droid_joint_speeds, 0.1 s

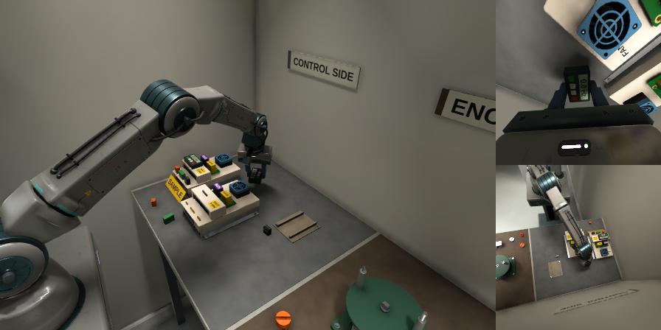R joints -12 60 16 63 -10 47 -23, 715 256 70, 14 16 -98, -74 67 0, 43. Torso joints 590. Camera 246 -512 670, 42 74 -53, 86 -50 -2

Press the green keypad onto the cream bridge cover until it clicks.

[-0.17, -0.31, -0.27, 0.37, 0.11, -0.17, 0.79, 0.70, 0.000]
